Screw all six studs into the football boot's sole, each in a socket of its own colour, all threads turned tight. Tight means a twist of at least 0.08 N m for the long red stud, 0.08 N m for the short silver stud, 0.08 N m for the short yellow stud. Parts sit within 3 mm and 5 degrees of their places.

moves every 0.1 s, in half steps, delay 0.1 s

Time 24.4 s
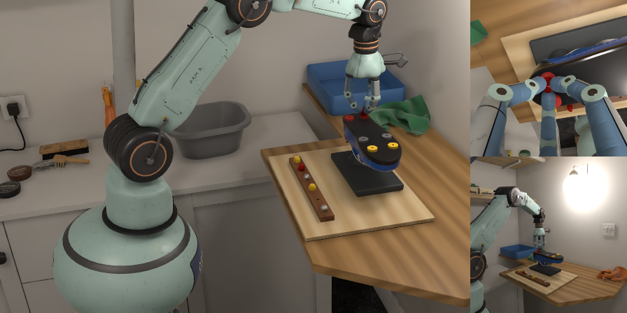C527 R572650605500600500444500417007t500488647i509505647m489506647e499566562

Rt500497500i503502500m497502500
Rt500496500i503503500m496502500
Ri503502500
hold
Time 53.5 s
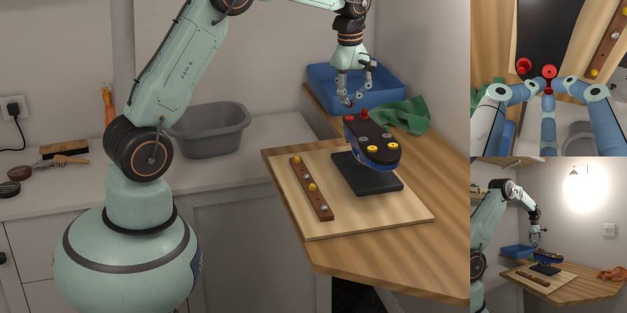C527 R562644604500600500400500509009t500488646i510506646m488507646e491558559

R500510496
R502518492
R503520495
R501518498
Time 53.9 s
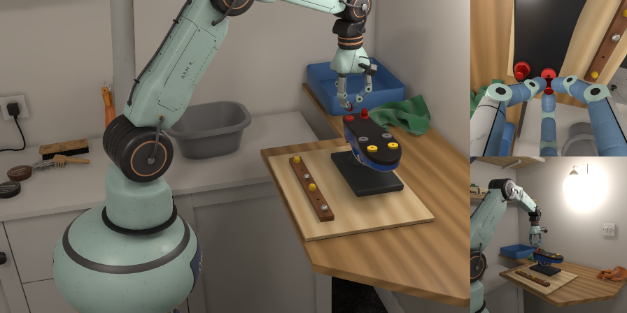C527 R562646603500600500400500510009t500488646i510506646m488507646e491558559

R500512500
R500508500
R500506500
R500504500
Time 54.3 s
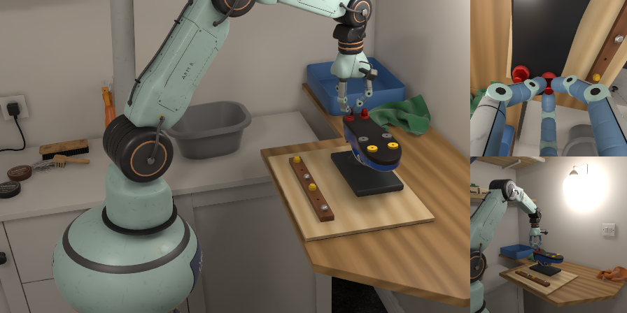C527 R562649603500600500400500510009t500488646i510506646m488507646e492559559

R500504500
R500504500500506500500
R499502502500544500500
R500500500500586500500i494496497m508495496
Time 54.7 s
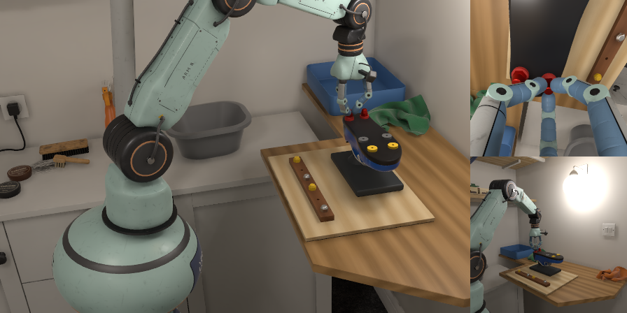C527 R562650603500600500401500511008t500489646i509506645m487507647e492559559

R498500499500604500500t500506497m509494495
R498500499500608500500i492496496
R499500502500610500500t500507496i491495495m510493494
R499500502502608501500
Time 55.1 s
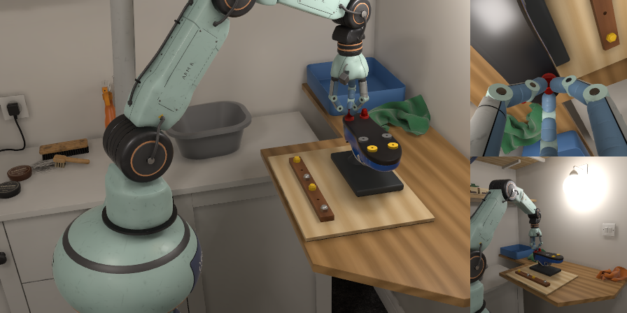C527 R562650603500600500441500581008t500489646i509505645m488508646e492559559

R500500500502608501500i490496495
R502500501500608500500
R502500501500608500500
R502498501501608498500
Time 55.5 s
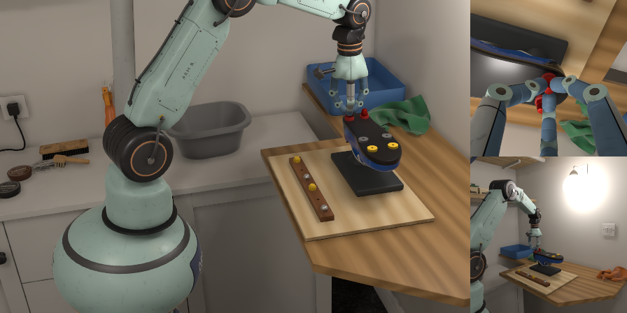C527 R562650603500600500518500598007t500489645i510505645m489507646e492559560

R502498501501608498500
R503500499500606500500
R503500499500610500500
R503498499500610500500i489497494
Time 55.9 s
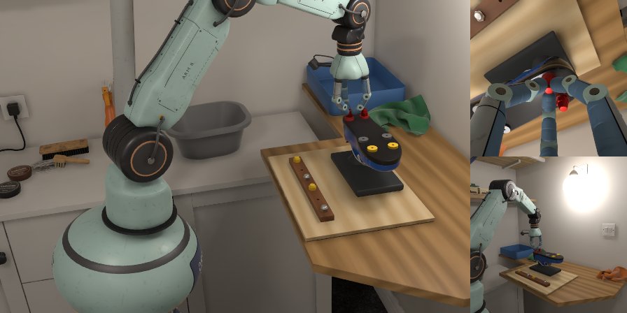C527 R562650604500600500584500554007t500489645i510505645m489507646e492559560

R503498499501608498500
R502500496501608498500
R502498496501610498500
R502498496502608501500
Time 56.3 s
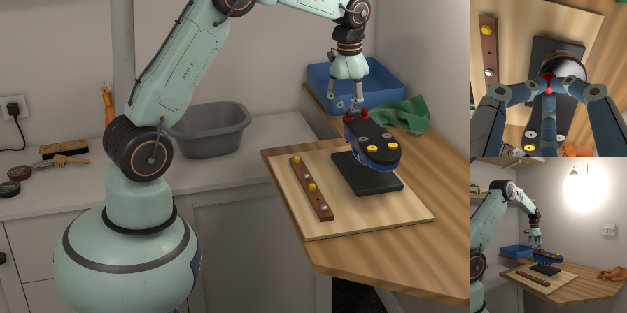C527 R562650604500600500599500485007t500489645i510505645m489507646e492559560

R502498496502608501500
R499498497500608500500
R499498497500610500500
R499498497500608500500t500507497i488498494m508493495
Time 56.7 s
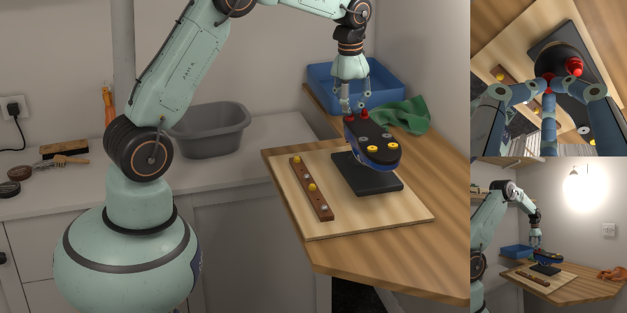C527 R562650604500600500548500413007t500489645i510505645m489507646e492559560

R499498497500610500500
R499498497500608500500
R498500499500606500500
R498500499500600500500
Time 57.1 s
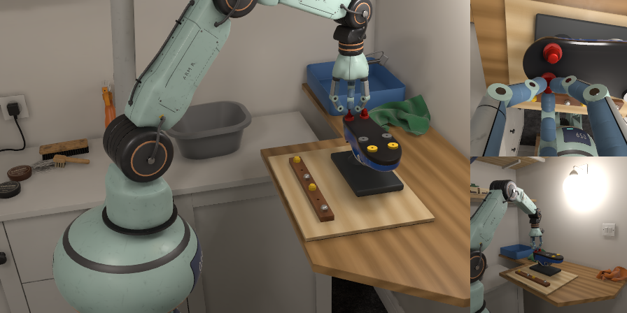C527 R562650604500600500478500402007t500489646i509505645m488506646e493559560

R498498499500562500500
hold
hold
R497500501500500500500
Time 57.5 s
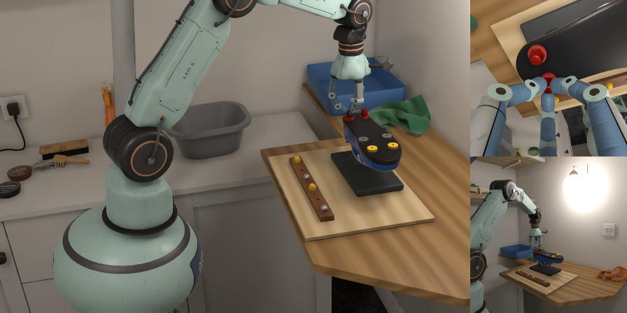C527 R562650604500600500435500424007t500489646i509506645m488506646e492559560

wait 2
R497498501t500505497i492498496m507496496
R497496501500492500500t500502499i497499499m502499499
R497496501500454500500t500499500i501501500m499501500
R497498501500414500500t500497500i502501500m498501500
R498500499498396499500t500498500
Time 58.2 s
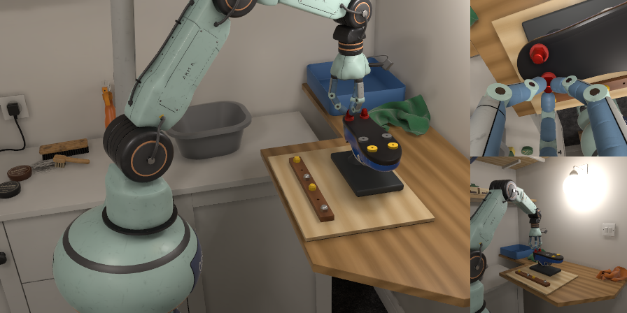C527 R562650604500600500440500420008t500488646i509506645m488506646e492559560

R500500500498394499500
R500500500500390500500
R500500500499392502500
R500500500499394502500
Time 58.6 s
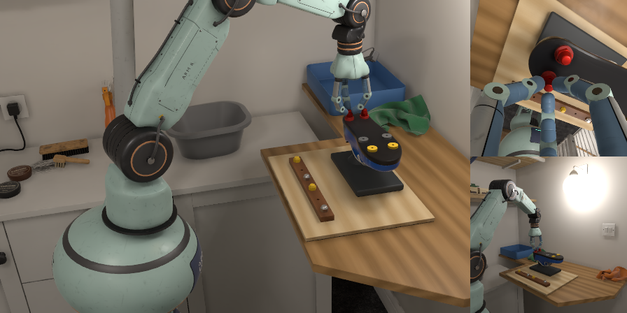C527 R562650604500600500514500401012t500486646i511507645m486507646e492559560

R502500501500392500500
R500500500500392500500
R500500500500394500500t500499500
R500500500500394500500i501500500
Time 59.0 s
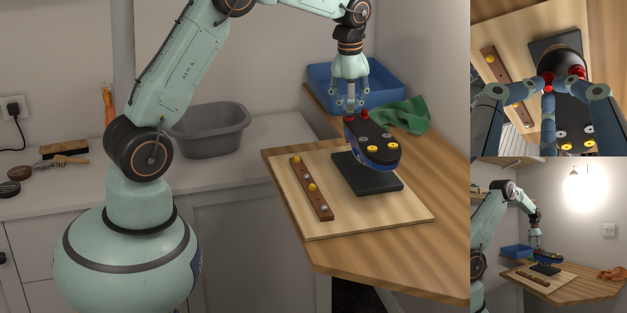C527 R562650604500600500587500451012t500486646i511507645m486507646e492559560

R501500498500392500500
R500500500499392502500
R500500500497392501500
R500500500500392500500
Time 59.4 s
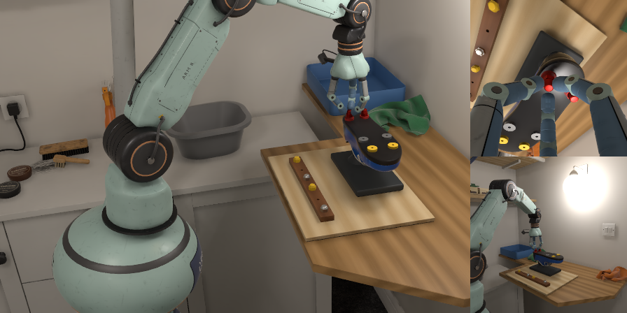C527 R562650603500600500596500528014t500485646i512507645m486507646e492559560

R500500500500392500500t500499500i501501500
R500500500500392500500m500501500
R500500500500392500500
R500500500500390500500i501500501
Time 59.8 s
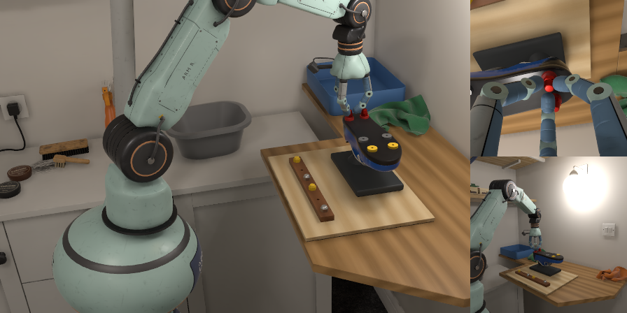C527 R562650603500600500554500584014t500484646i513507645m486507646e492559560

R500500500498392499500i501500501
R500500500498394499500
R500500500500392500500
R500500500499394502500
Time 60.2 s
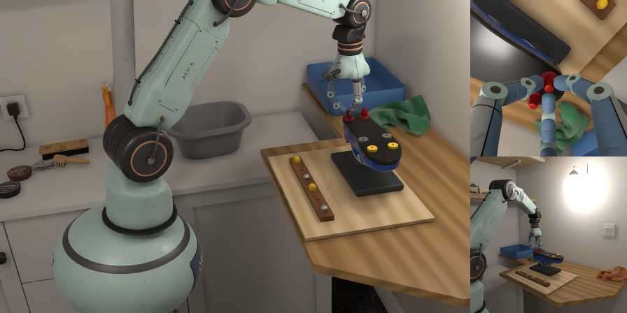C527 R562650604500600500465500594016t500484646i514508646m486508646e492559560

R500500500498394499500
R499502502500392500500
R500502500500400500500t500504500i496498500m503498500
R500502500500434500500
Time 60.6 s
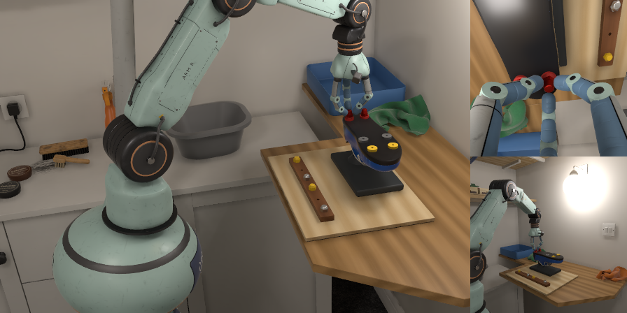C527 R562650604500600500412500548016t500484646i514508646m486508646e492559560

R500500500500470500500i496498500
Rt500504500i496497500m504498500
Rt500502499i497498498m503499499
Rt500505497i493496495m507496496
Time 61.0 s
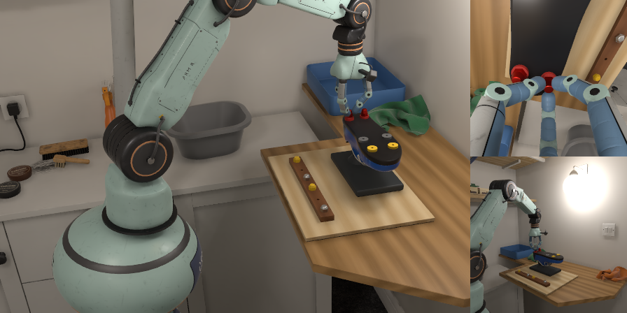C527 R562650604500600500400500509010t500487647i511506647m488506647e492559560

Rt500508495i489494492m511494493
R500500500500508500500i490494494
R500500500500546500500t500507497m509495495
R500500500500586500500
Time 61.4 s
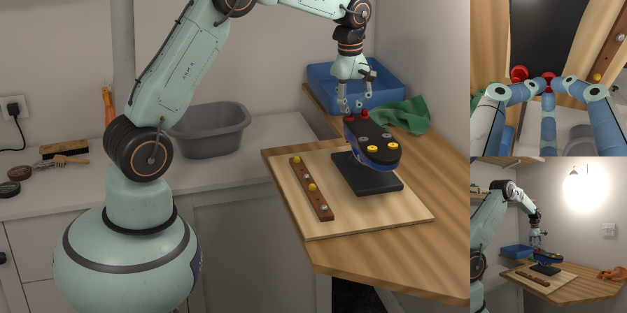C527 R562650604500600500401500511007t500489646i510506646m490506646e492559560

R500500500500604500500
R500500500500606500500
R500500500500606500500
R500500500500608500500
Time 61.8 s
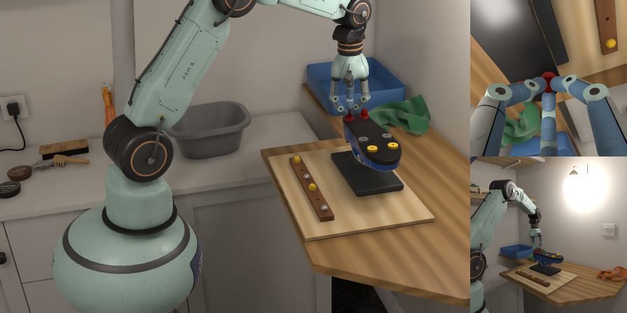C527 R562650604500600500433500574007t500488646i510505646m490506646e492559560

R500500500500606500500
R500500500500606500500
R501500498501606498500
R501500498501608498500
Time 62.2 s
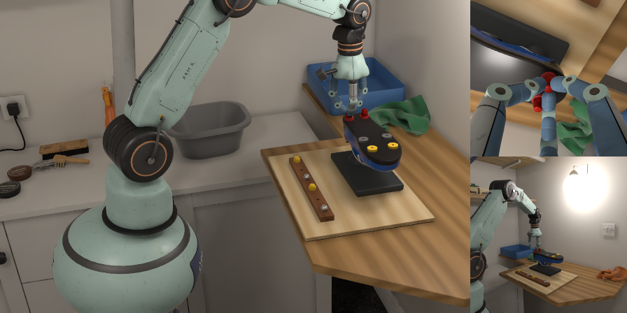C527 R562650604500600500497500600007t500488646i510505646m490506646e492559560

R500500500500610500500i489496495m508493495
R500500500502608501500
R500500500503606499500
R501500498500606500500
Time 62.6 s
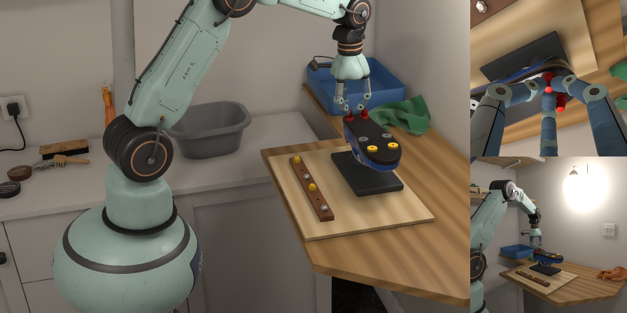C527 R562650604500600500578500563007t500489646i510505646m490506646e492559560

R501502498500608500500
R500502500500608500500
R500500500500608500500
R501502498501606498500
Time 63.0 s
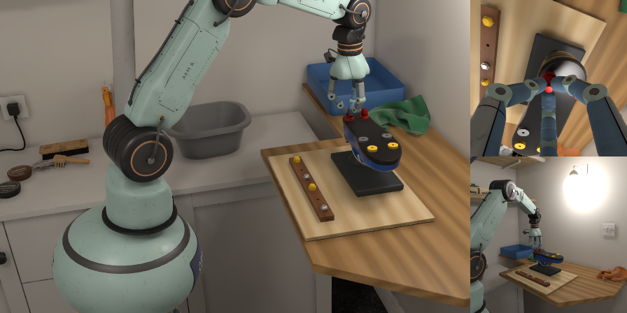C527 R562650604500600500600500497007t500489646i511506646m490506646e492559560

R501502498501606498500
R501500498500608500500
R500502500500606500500
R500502500501608498500
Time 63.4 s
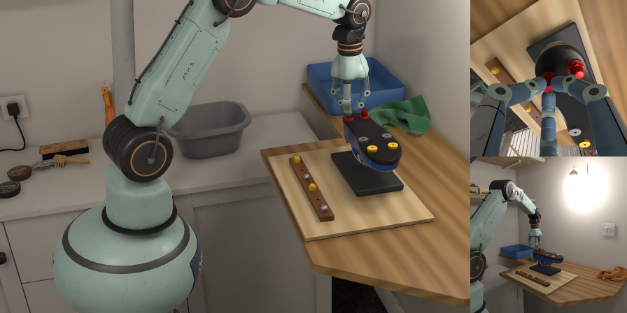C527 R562650604500600500567500426007t500488646i510505646m490506646e492559560

R500502500501608498500
R500502500502608501500
R501502498502608501500
R500502500500600500500t500505497i492497496m506495496
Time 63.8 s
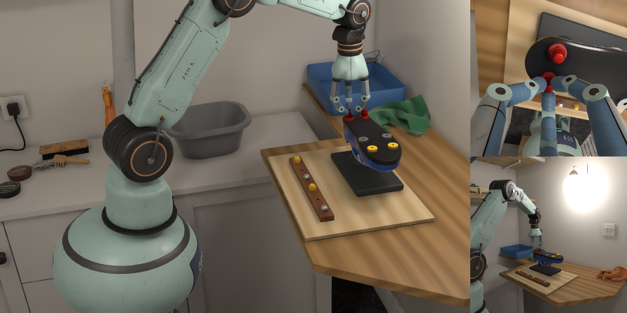C527 R562650604500600500481500402007t500488646i510505646m490506646e492559560

R500502500500566500500t500502499i497499499m502498499
R500502500500530500500t500499500i501501500m499501500
Rt500497500i503502500m498502500
hold
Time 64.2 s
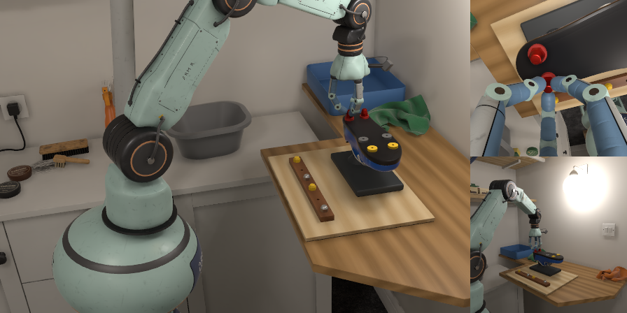C527 R562650604500600500436500424009t500487646i511506646m489506646e492559560

hold
R500500500500500500500m499500500
R500498500500492500500i501501500
R500498500500454500500t500499500m499500500
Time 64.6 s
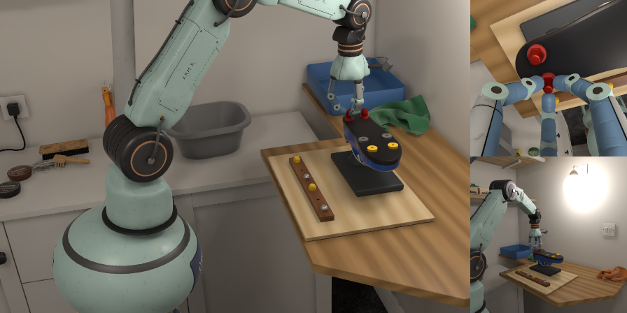C527 R562651604500600500435500424014t500485646i513507646m487507646e492559560

R500498500500416500500
R500498500500398500500t500499501m499501501
R500498500500392500500
R500500500500394500500
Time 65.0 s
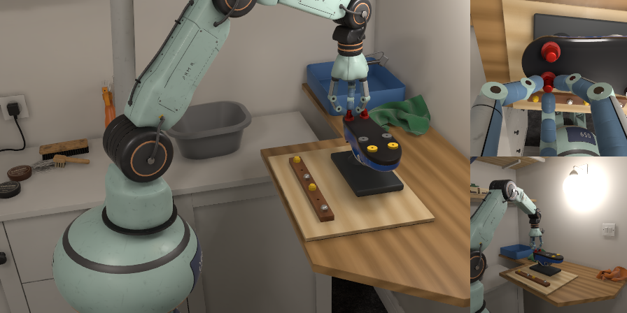C527 R562650604500600500483500401015t500484646i514508646m486507646e492559560

R500500500498394499500
R500500500498392499500
R500500500499392502500
R500500500499392502500
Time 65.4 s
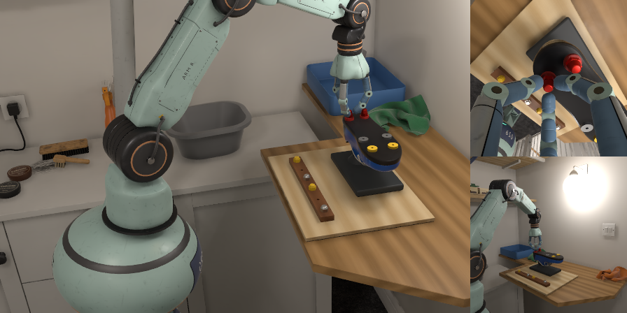C527 R562650604500600500560500420016t500484647i514508646m486508647e492559560

R502500501500394500500
R500500500500394500500
R500500500500394500500
R500500500500394500500
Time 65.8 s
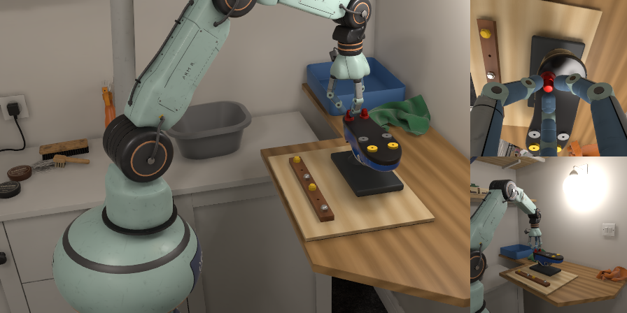C527 R562650604500600500599500489016t500484647i514508646m486508647e492559560

R500500500499392502500
R500500500497392501500
R500500500500394500500
R500500500500392500500
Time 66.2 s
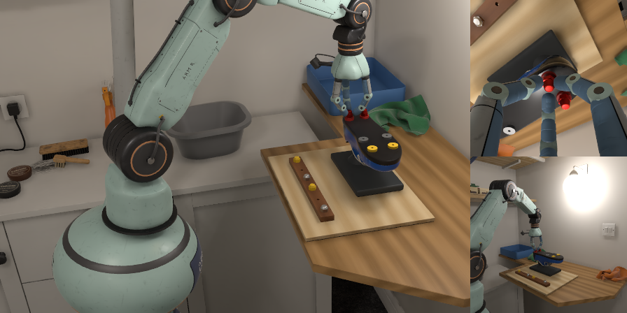C527 R562650604500600500583500556016t500484647i514508646m486508647e492559560

R500500500500394500500
R500500500500392500500
R500500500498392499500
R500500500498394499500
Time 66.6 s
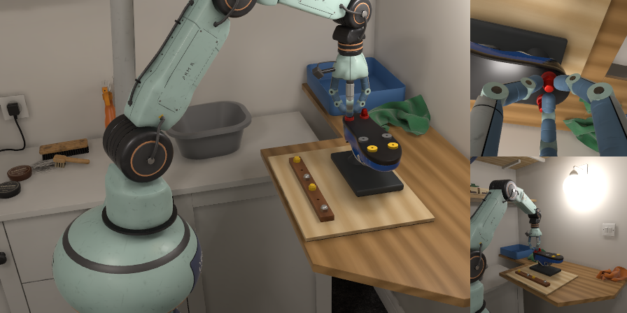C527 R562650604500600500505500600016t500484647i514508646m486508647e492559560

R500500500500392500500
R500500500499392502500
R500500500497392501500
R500502500500394500500
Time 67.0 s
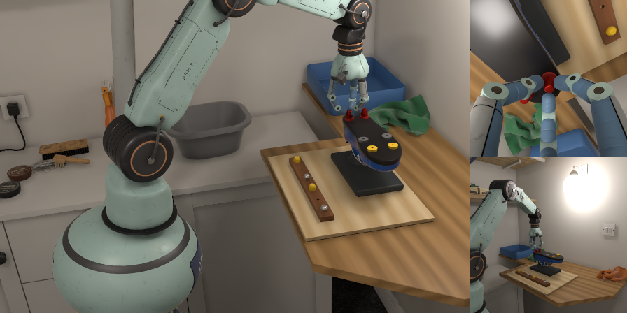C527 R562650603500600500431500573016t500484647i514508646m486508647e492559560

R500502500500400500500t500506500i496498501m505497500
R500502500500434500500
R499502502500470500500t500506500i496498500m505497500
Rt500501499i497498499m501500499
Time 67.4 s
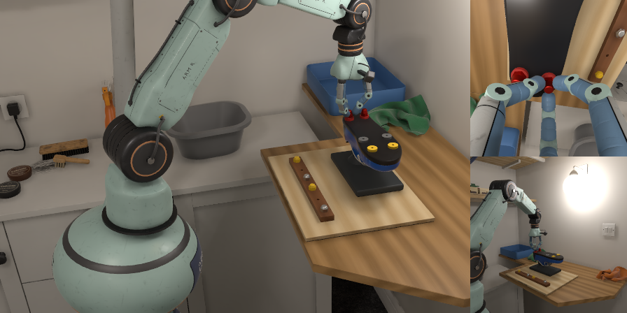C527 R562650604500600500401500513011t500487647i512507647m488507647e492559560

Rt500505498i495497497m506497497
Rt500508495i491494494m510495494
R500500500t500509496i490494494m511494494
R500500500500508500500t500507496i492495495m509495495
